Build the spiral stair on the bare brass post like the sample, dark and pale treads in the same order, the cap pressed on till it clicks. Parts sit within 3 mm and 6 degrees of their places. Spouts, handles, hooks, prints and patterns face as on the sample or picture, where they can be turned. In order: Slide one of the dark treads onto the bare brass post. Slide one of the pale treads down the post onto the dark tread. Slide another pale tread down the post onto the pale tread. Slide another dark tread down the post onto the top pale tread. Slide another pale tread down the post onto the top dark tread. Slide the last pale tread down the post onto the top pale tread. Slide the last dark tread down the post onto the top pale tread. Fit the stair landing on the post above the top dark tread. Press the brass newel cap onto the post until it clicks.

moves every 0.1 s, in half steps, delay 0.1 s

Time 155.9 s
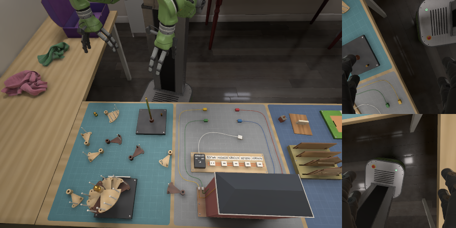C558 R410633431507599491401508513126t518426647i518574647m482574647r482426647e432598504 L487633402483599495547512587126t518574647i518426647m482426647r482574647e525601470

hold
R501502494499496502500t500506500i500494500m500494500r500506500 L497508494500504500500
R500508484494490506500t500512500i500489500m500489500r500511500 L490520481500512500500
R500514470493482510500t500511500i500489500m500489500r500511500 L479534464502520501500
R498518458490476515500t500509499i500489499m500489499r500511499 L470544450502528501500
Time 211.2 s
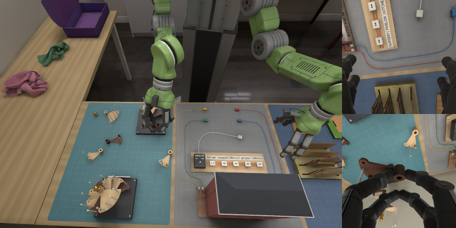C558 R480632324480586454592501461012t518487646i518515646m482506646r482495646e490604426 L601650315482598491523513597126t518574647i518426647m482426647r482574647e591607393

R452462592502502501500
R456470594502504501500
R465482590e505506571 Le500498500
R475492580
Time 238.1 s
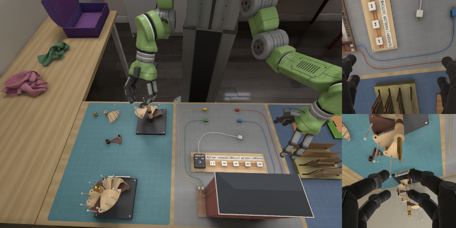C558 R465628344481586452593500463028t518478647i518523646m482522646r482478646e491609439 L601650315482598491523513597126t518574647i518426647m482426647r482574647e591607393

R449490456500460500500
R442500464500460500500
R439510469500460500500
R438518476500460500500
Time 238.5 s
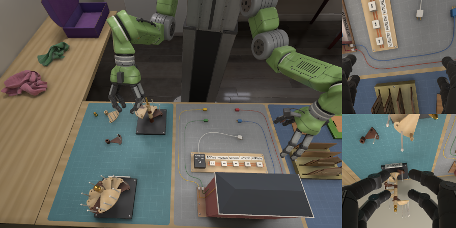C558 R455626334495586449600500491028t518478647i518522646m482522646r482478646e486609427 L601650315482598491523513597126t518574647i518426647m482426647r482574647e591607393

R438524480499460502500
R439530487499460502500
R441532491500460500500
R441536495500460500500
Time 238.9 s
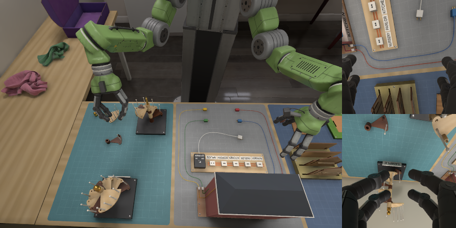C558 R443632330510586450598500520028t518478647i518522646m482522646r482478646e477608418 L601650315482598491523513597126t518574647i518426647m482426647r482574647e591607393

R443538496499462502500
R444540499501462503500
R446542503502460501500
R448544504500460500500
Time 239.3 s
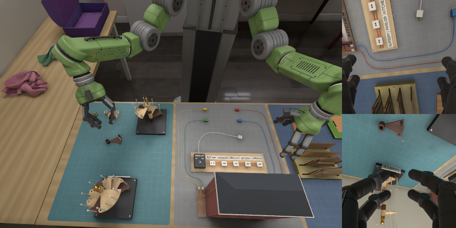C558 R431640329524586455588500547028t518478647i518522646m482522646r482478646e466606410 L601650315482598491523513597126t518574647i518426647m482426647r482574647e591607393

R451548506499460502500
R455552507501462503500
R459554508501462503500
R470554504501464503500
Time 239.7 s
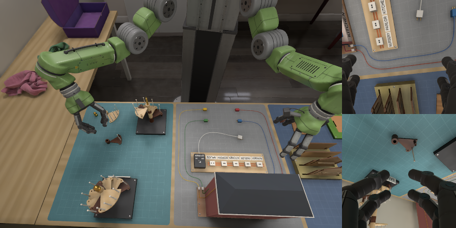C558 R421651331536586464571499570028t518478647i518522646m482522646r482478646e455604404 L601650315482598491523513597126t518574647i518426647m482426647r482574647e591607393

R483554502499470502500
R496548500499478502500
R503538499501486503500
R505520498501494503500
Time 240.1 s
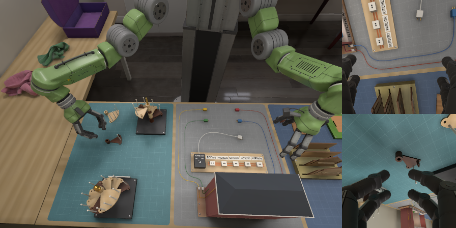C558 R418662331542586472556500583028t518478647i518522646m482522646r482478646e450603399 L601650315482598491523513597126t518574647i518426647m482426647r482574647e591607393

R504506500
hold
hold
hold
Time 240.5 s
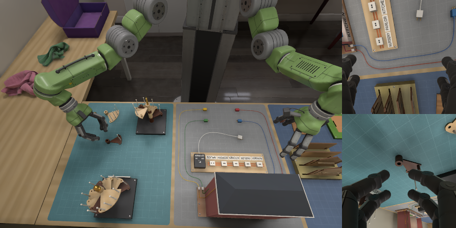C558 R419664330542587473555500584028t518478647i518522646m482522646r482478646e450603399 L601650315482598491523513597126t518574647i518426647m482426647r482574647e591607393

hold
hold
R504496502
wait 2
R502498501
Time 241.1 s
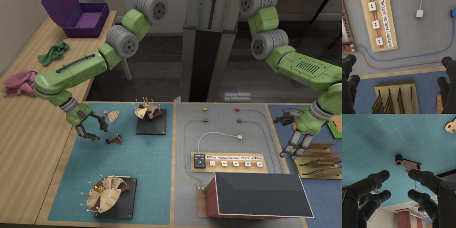C558 R419663330542587473555500584028t518478647i518522646m482522646r482478646e450603399 L601650315482598491523513597126t518574647i518426647m482426647r482574647e591607393

hold
R505510498
R513528493
R521546491
R523554487
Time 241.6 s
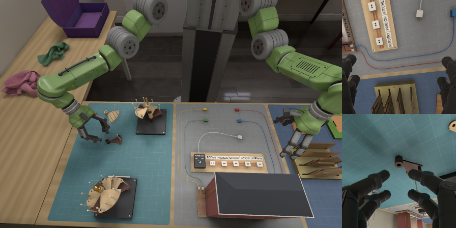C558 R421669329542587473555500584028t518478647i518522646m482522646r482478646e451605398 L601650315482598491523513597126t518574647i518426647m482426647r482574647e591607393

R525552488
R519540490
R512524495
R504510500
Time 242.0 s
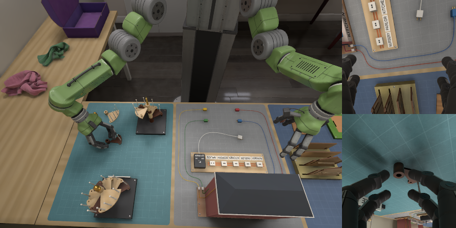C558 R425678326542587473555500584028t518478647i518522646m482522646r482478646e452606397 L601650315482598491523513597126t518574647i518426647m482426647r482574647e591607393

hold
hold
hold
R502498501t500505500i500496500m500495500r500504500
hold
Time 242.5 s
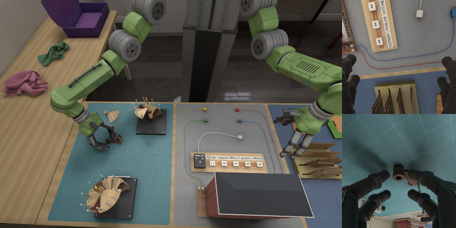C558 R425678327542587473555500584027t518479647i518522646m482521646r482479646e452607397 L601650315482598491523513597126t518574647i518426647m482426647r482574647e591607393

Rt500505500i500496500r500504500
Rt500505500i500496500m500495500r500504500
Rt500505500i500496500m500495500r500504500
Rt500505500i500496500r500504500
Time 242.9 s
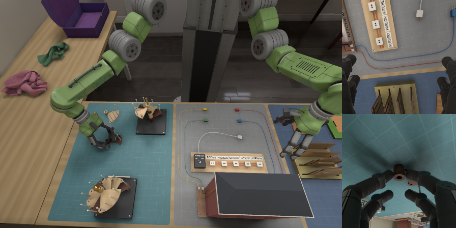C558 R425678326542587473555500584015t518486647i518517646m482515646r482484646e452607397 L601650315482598491523513597126t518574647i518426647m482426647r482574647e591607393

Rt501500500i500501500m500495500r500504500
Rt500499500m500495500r500504500
Rm500495500r500504500
Ri500499500m500495500r500504500
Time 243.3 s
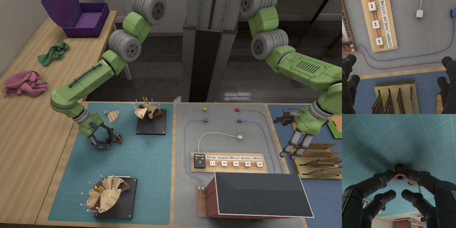C558 R425678327542587473555500584017t518486647i518518647m482510647r482488646e452607397 L601650315482598491523513597126t518574647i518426647m482426647r482574647e591607393

Ri500499500m500495500r500504500
Rm500495500r500504500
Rm500497500r500505500
Rr500505500
Rt500505498i500494498m500494497r500505497
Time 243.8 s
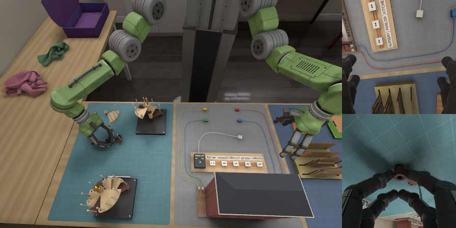C558 R425678327542587473555500584016t518486647i518518647m482506647r482492647e452607397 L601650315482598491523513597126t518574647i518426647m482426647r482574647e591607393

Rt500509497i500489497m500489495r500509495
Rt500511496i500486495m500485493r500513493
Ri500486495m500486493
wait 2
R503476499498508499500
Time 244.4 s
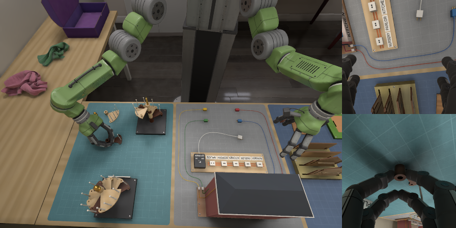C558 R425678327542587473555500584012t518488646i518516646m482504646r482493646e452607397 L601650315482598491523513597126t518574647i518426647m482426647r482574647e591607393

R502452496498518499500
R504440493500528500500
R506438489501534498500
R509438487501538498500
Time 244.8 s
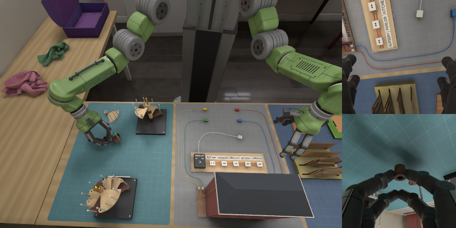C558 R425668325536587466569500573012t518488646i518516646m482504646r482493646e457608401 L601650315482598491523513597126t518574647i518426647m482426647r482574647e591607393

R511438488501538498500
R515440490499538497500
R516440491498538499500
R521442495500538500500
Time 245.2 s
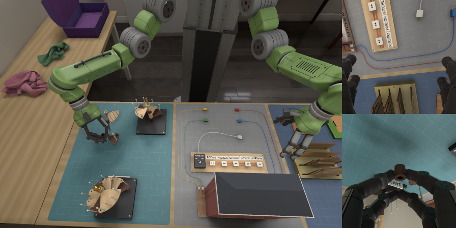C558 R427655322526586457586500551012t518488646i518516646m482504646r482493646e463609406 L601650315482598491523513597126t518574647i518426647m482426647r482574647e591607393

R526442498501538498500
R530446503499538497500
R533448506499538497500e537508524
R534450514501538498500e536508526
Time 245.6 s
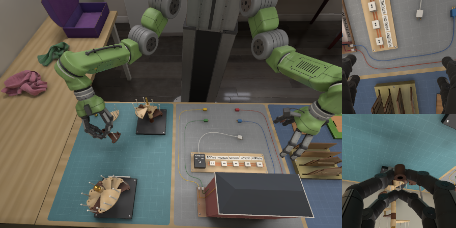C558 R433644322514586451597499525012t518488646i518516646m482504646r482493646e471610411 L601650315482598491523513597126t518574647i518426647m482426647r482574647e591607393

R536452517500538500500
R539456521500538500500
R540462526499538497500
R541464529499538497500
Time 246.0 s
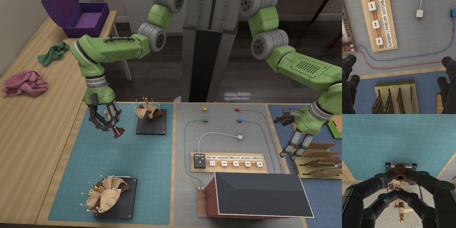C558 R440635326500586449600499498012t518488646i518516646m482504646r482493646e479611417 L601650315482598491523513597126t518574647i518426647m482426647r482574647e591607393

R542468532501538498500
R543470535500538500500
R544472537500538500500
R543476539499538497500
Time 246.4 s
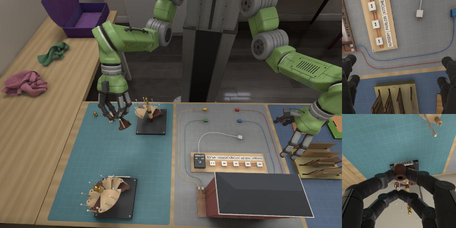C558 R449629332486586451596499471012t518488646i518516646m482504646r482493646e485610426 L601650315482598491523513597126t518574647i518426647m482426647r482574647e591607393

R542480541499538497500
R543484542500538500500
R542486543500538500500
R544490544501538498500
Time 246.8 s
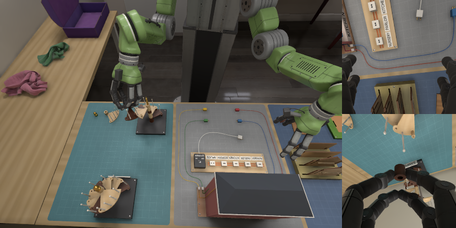C558 R457625341474586456584498446012t518488646i518516646m482504646r482493646e489609434 L601650315482598491523513597126t518574647i518426647m482426647r482574647e591607393

R541494545501538498500
R540500544501534498500
R537504541500530500500
R532506533500522500500
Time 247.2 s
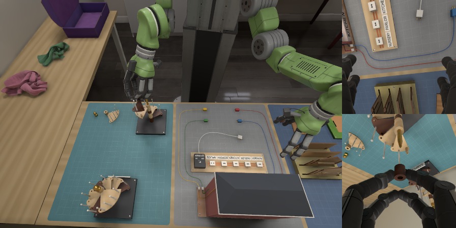C558 R465624350464586463569498427012t518488646i518516646m482504646r482493646e490607441 L601650315482598491523513597126t518574647i518426647m482426647r482574647e591607392

R524508527498514499500
R512506516
R503502506
hold
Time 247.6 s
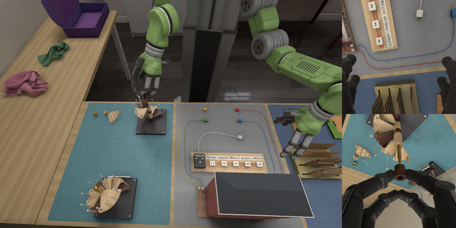C558 R468626353462586465564497423012t518488646i518516646m482504646r482493646e489606444 L601650315482598491523513597126t518574647i518426647m482426647r482574647e591607392

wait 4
R500500504
hold
hold
hold
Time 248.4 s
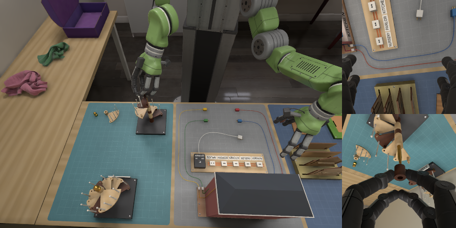C558 R468626353462586465564497423012t518488646i518516646m482504646r482493646e489606444 L601650315482598491523513597126t518574647i518426647m482426647r482574647e591607392

R500506500502500501500
R499512497504500502500
R499516497
R500520500
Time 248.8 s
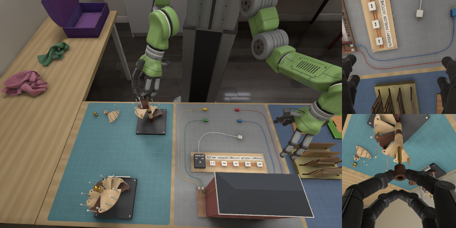C558 R468628353461586467564499423012t518488646i518516646m482504646r482493646e489606443 L601650315482598491523513597126t518574647i518426647m482426647r482574647e591607392

R501526503
R501530503
R500538504
R501542503
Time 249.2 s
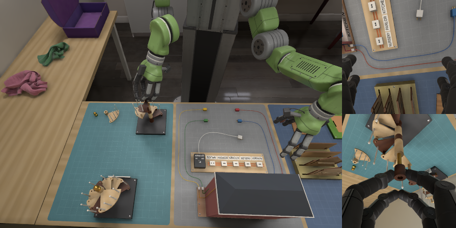C558 R469635353461586467564499423012t518488646i518516646m482504646r482493646e489608445 L601650315482598491523513597126t518574647i518426647m482426647r482574647e591607392

R499534502
R499520502
R499512502
R501510503
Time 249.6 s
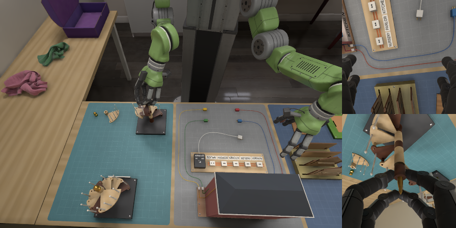C558 R468640353461586467564499423012t518488646i518516646m482504646r482493646e489609447 L601650315482598491523513597126t518574647i518426647m482426647r482574647e591607392

hold
hold
hold
R499500502t500504498i500493497m500493497r500506497
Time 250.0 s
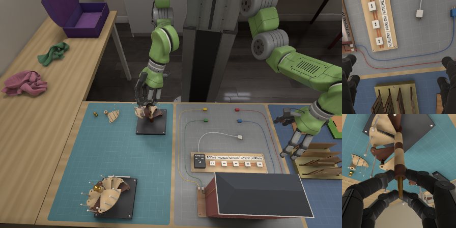C558 R469641353461586467564499423012t518488646i518516646m482504646r482493646e489610447 L601650315482598491523513597126t518574647i518426647m482426647r482574647e591607392

Rt500499500i500499500m500499500r500501500
Ri500501500m500501500r500499500
Rt500499500i500502500m500502500r500499500
Rt500498500i500502500m500502500r500498500
Rt500497500i500503500m500503500r500497500
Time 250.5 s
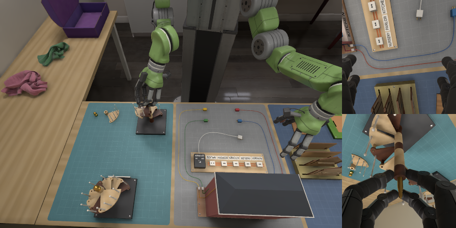C558 R468641353461586467564499423016t518486647i518518646m482506647r482491647e489610447 L601650315482598491523513597126t518574647i518426647m482426647r482574647e591607392

R500490504t500492500i500508500m500512500r500489500
R498476504m500515500r500488500
R496458500i500504500
R488446496t500499500i500499500e503494474
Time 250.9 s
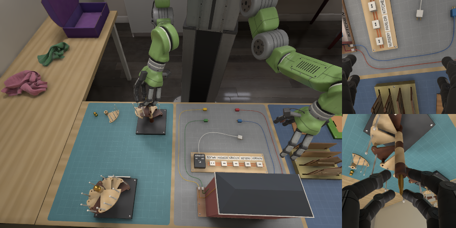C558 R468638353461586466564499423030t518479647i518525647m482517647r482481647e489609446 L601650315482598491523513597126t518574647i518426647m482426647r482574647e591607392

R472432485i500497500e506494455
R453426473
R433432464500498500500
R417446460499492502500
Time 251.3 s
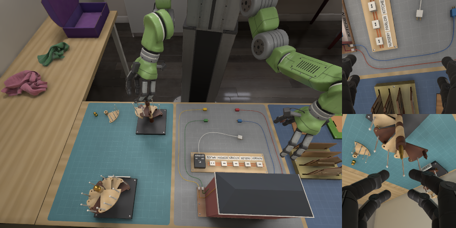C558 R461624348462586466564499423028t518478647i518523646m482522647r482478647e490607435 L601650315482598491523513597126t518574647i518426647m482426647r482574647e591607393

R401464464498482504500
R393482474497472505500
R390504497495466504500
R393522517495462504500
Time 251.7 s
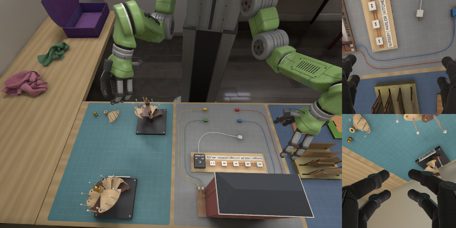C558 R441618341466585461575499433028t518478647i518522646m482522647r482478647e486607427 L601650315482598491523513597126t518574647i518426647m482426647r482574647e591607393

R401538540495462504500
R415550556495462504500
R431560569494462503500
R445566577494462503500
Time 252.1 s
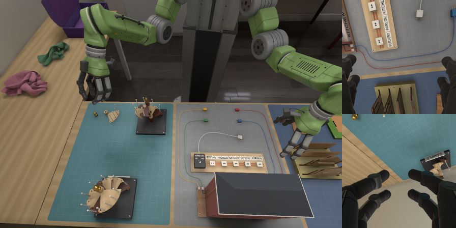C558 R422626349476583450590499456028t518478647i518522646m482522647r482478647e485611430 L601650315482598491523513597126t518574647i518426647m482426647r482574647e591607393

R456570581495462504500
R465574581495462504500
R472582576496464503500
R480588566496464503500
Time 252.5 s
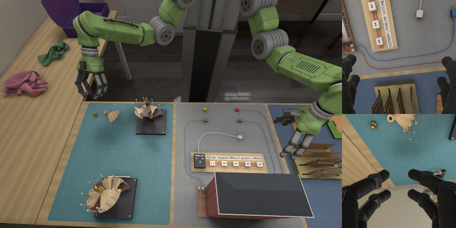C558 R414641365490581442598499482028t518478647i518522646m482522647r482478647e486615433 L601650315482598491523513597126t518574647i518426647m482426647r482574647e591607393

R489588546496468503500
R495582527497474501500
R500564509497482501500
R502544496499490502500
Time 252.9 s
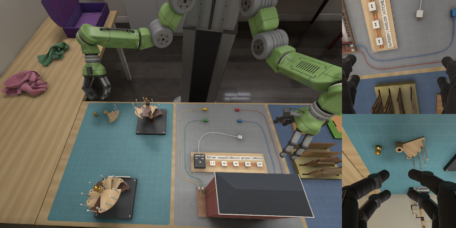C558 R412659373502579439600500503028t518478647i518522646m482522647r482478647e484619433 L601650315482598491523513597126t518574647i518426647m482426647r482574647e591607392

R503522495
R501506498
hold
hold
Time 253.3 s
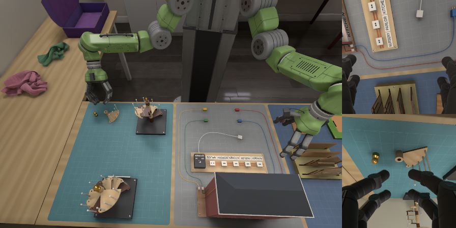C558 R412663372503579438600500506028t518478647i518522646m482522647r482478647e484619433 L601650315482598491523513597126t518574647i518426647m482426647r482574647e591607393

R502518492
R503538481
R503554474
R503556474500500500500
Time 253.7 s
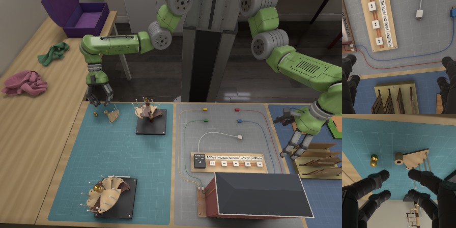C558 R413668370503579439600500506028t518478647i518522646m482522647r482478647e483621432 L601650315482598491523513597126t518574647i518426647m482426647r482574647e591607392

R503546477
R504532484500500500500
R503516495
R500504500
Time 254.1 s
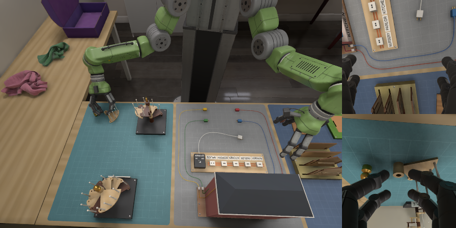C558 R413677365504579439600500506028t518478647i518522646m482522647r482478647e482622431 L601650315482598491523513597126t518574647i518426647m482426647r482574647e591607393

hold
hold
Rt500506500i500495500m500494500r500505500
hold
Rt500506500i500495500m500494500r500505500
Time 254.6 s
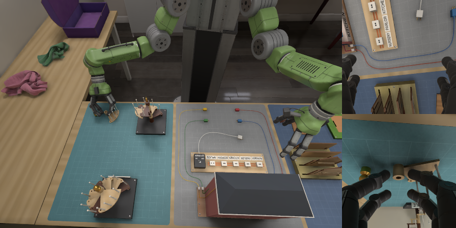C558 R413677365504579439600500506021t518482647i518519647m482518647r482481647e482622431 L601650315482598491523513597126t518574647i518426647m482426647r482574647e591607393

Rt500506500i500495500m500494500r500505500
Rt500505500i500495500m500494500r500505500
Rt500503500i500498500m500494500r500505500
Rt500500499i500500499m500494500r500505500
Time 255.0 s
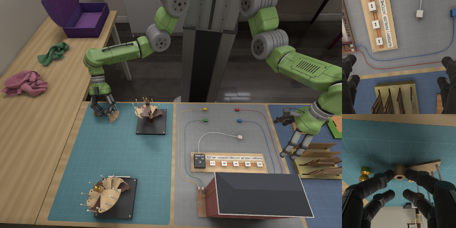C558 R413677365504579439600500506014t518486647i518517647m482512647r482487647e482622431 L601650315482598491523513597126t518574647i518426647m482426647r482574647e591607393

Ri500500499m500494499r500505500
Rm500494499r500505500
Rr500505500
Rm500497500r500505500
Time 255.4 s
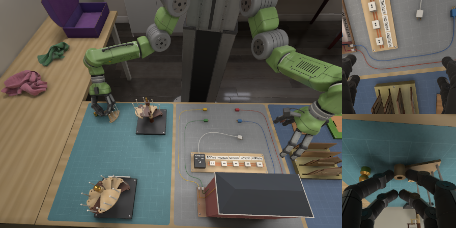C558 R413677365504579439600500506016t518486647i518517646m482506646r482492647e482622431 L601650315482598491523513597126t518574647i518426647m482426647r482574647e591607393

Rt500503499i500495499m500496498r500505498
Rt500507498i500490497m500491496r500509495
Rt500509496i500486495m500487493r500512493
Ri500488495
Rt500509496i500487495m500487494r500512494
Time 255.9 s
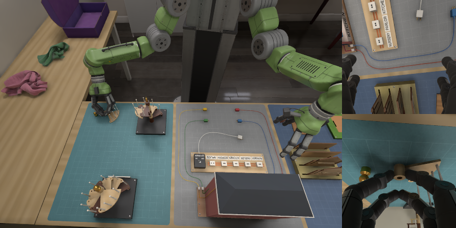C558 R413677365504579439600500506012t518487646i518515646m482505646r482493646e482622431 L601650315482598491523513597126t518574647i518426647m482426647r482574647e591607393

Rt500509497
hold
hold
R504474497
R507446492
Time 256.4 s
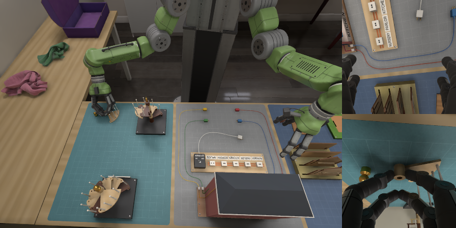C558 R413677365504579439600500506012t518487646i518515646m482505646r482493646e482622431 L601650315482598491523513597126t518574647i518426647m482426647r482574647e591607393

R515422476
R527414462
R538416446
R546424436
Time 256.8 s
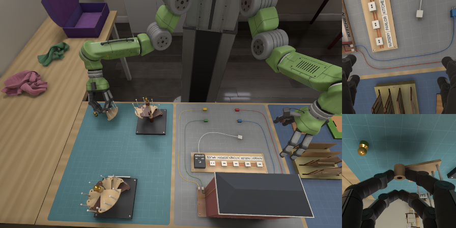C558 R417662359503579439600500506012t518487646i518515646m482505646r482493646e484619431 L601650315482598491523513597126t518574647i518426647m482426647r482574647e591607393

R553436431498502499500
R557440429498506499500
R563446430497510496500
R567448432497510496500
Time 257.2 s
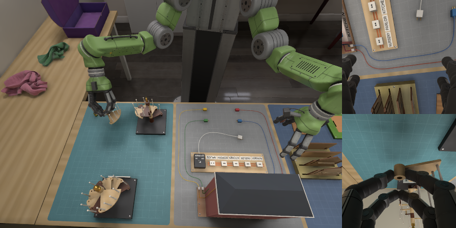C558 R428649344501579439600500503012t518487646i518515646m482505646r482493646e485617430 L601650315482598491523513597126t518574647i518426647m482426647r482574647e591607393

R571454436498510499500
R575452438498510499500
R580450445498510499500
R584448454496510498500
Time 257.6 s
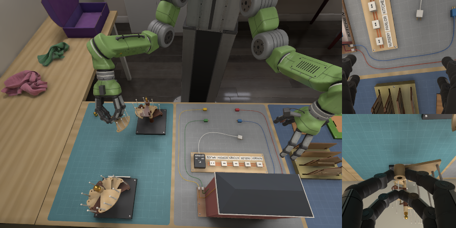C558 R443639331497579438600499495012t518487646i518515646m482505646r482493646e486615429 L601650315482598491523513597126t518574647i518426647m482426647r482574647e591607393

R588446472498512499500
R590444494499512497500
R585444523499510497500
R574450549498510499500e515494547
